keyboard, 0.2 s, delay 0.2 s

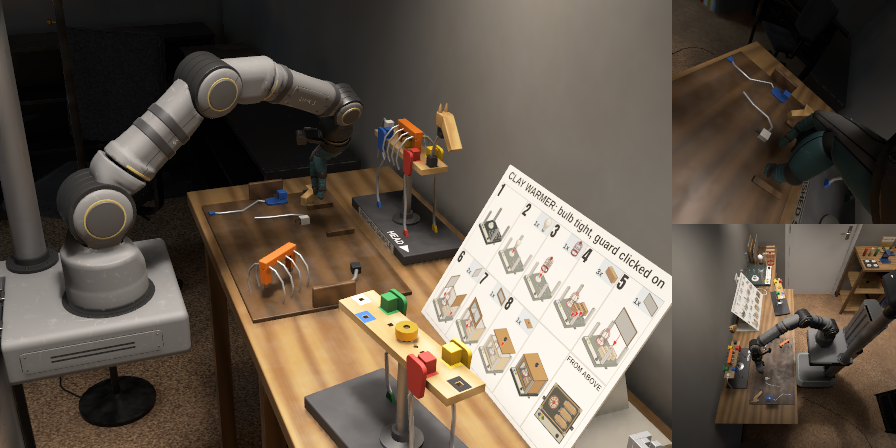R -36 659 1498, -5 97 -23, -26 21 94, 17, tips 13 19 104, 13 60 105, 5 37 62. Base. Camera 761, 0 44 90, 100 0 0

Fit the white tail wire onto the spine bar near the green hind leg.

> a7 f16 w9 i1 q1 j2
